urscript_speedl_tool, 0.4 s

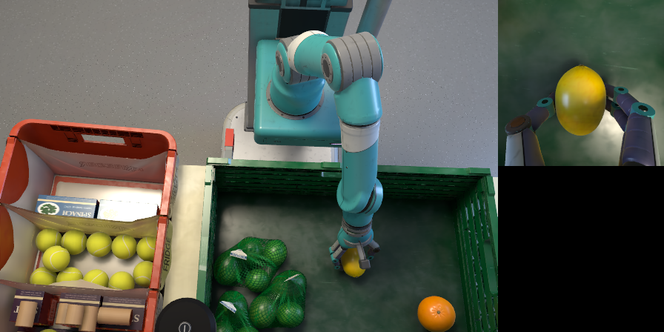R 248 1089 207, 11 91 -39, -99 5 -15, 45, tips 0 -31 122, 10 29 123, -10 28 123. Camera 1875, 1 93 37, 100 -1 0

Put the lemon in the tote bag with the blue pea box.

speedl(in_tool([0.011, -0.001, -0.041, 0.00, 0.07, 0.02]), a=5)
rq_move(182)
set_thumb([0.000, 0.000, 0.000])
set_index([0.000, 0.000, 0.000])
set_middle([0.000, 0.000, 0.000])
